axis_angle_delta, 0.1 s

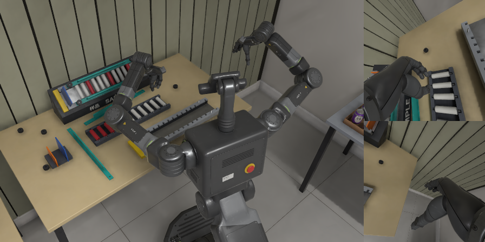R 474 -369 267, 0 0 -100, 100 0 0, 96, tips 15 -12 123, 21 106 124, 4 106 125, -13 107 122, -28 104 102. L 597 53 123, -9 13 -99, -55 82 15, 22, tips 15 -28 124, 23 -64 125, 6 -66 125, -10 -40 65, -21 -39 59. Base. Camera -657 584 1260, 61 -34 -71, -46 -89 3

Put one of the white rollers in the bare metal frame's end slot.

right position: 0.0 0.0 0.0; thumb: 0.0 0.0 0.0
left position: -0.3 -1.7 -2.6; rotation: 0.14 0.10 -0.99 10.5; gripper: 2.5; thumb: 0.0 0.1 0.0; index: 0.0 -0.2 0.0; middle: 0.0 0.0 0.0; ring: 0.0 0.0 0.1; little: 0.0 0.0 0.1
base: 0.0 0.0 0.0
